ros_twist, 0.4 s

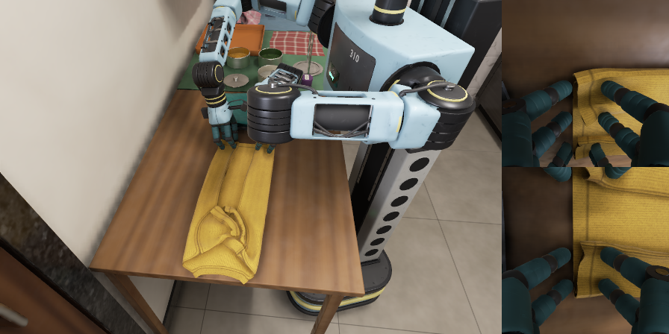R 389 -137 21, -16 18 -97, 32 94 12, 28, tips 18 -22 131, 19 22 131, -19 22 131, -19 -21 130. L 284 -98 22, 28 3 -96, 29 95 12, 27, tips 19 23 131, 19 -21 130, -19 -22 131, -19 21 131. Base. Camera 463 585 658, -13 -68 -72, -98 21 -2

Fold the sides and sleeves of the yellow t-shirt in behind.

right_twist: {linear: {x: 0.002, y: 0.006, z: 0.000}, angular: {x: 0.00, y: 0.00, z: 0.00}}
right_gripper: {position: 0.000}
right_thumb: {thumb_x: 0.000, thumb_y: 0.040, thumb_z: -0.015}
right_index: {index_x: 0.000, index_y: -0.063, index_z: -0.026}
right_middle: {middle_x: 0.000, middle_y: -0.062, middle_z: -0.026}
right_ring: {ring_x: 0.000, ring_y: 0.061, ring_z: -0.026}
left_twist: {linear: {x: 0.003, y: 0.006, z: 0.001}, angular: {x: 0.00, y: 0.00, z: 0.00}}
left_gripper: {position: 0.000}
left_thumb: {thumb_x: 0.000, thumb_y: -0.057, thumb_z: -0.025}
left_index: {index_x: 0.000, index_y: 0.084, index_z: -0.043}
left_middle: {middle_x: 0.000, middle_y: 0.086, middle_z: -0.045}
left_ring: {ring_x: 0.000, ring_y: -0.083, ring_z: -0.043}
cmd_vel: {linear: {x: 0.000, y: 0.000}, angular: {z: 0.000}}
